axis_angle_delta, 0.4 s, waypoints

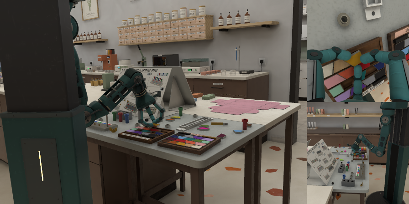R 261 -314 35, -11 -42 -90, -96 -19 21, 25, tips 0 -24 136, 13 7 132, -20 12 137. Base. Camera -947 -469 362, 97 13 -18, 13 -99 -5

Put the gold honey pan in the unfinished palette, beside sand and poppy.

position: -0.1 0.0 -0.2; rotation: 0.10 0.40 -0.91 1.2; gripper: 1.1; thumb: 0.0 0.6 -0.3; index: 0.0 0.1 -0.1; middle: 0.8 -0.5 -0.5
base: 0.0 0.0 0.0
